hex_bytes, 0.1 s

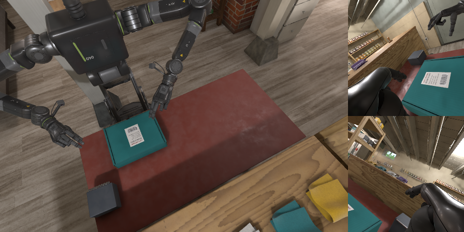R -465 740 284, 64 69 -34, 50 -71 -50, 96, tips 15 -12 123, 24 105 124, 7 106 125, -10 40 66, -21 39 59. L -122 747 453, -24 94 -26, 32 33 89, 96, tips 15 12 123, 24 -105 125, 6 -106 126, -10 -41 66, -22 -39 59. Base. Camera 932, -4 88 48, 100 5 0

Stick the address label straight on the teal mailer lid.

7F580B7F580080080000080080080080080080080080080080080080080080080077A84F7B48357D579A000800800800800800800800800800800800800800800800800800800
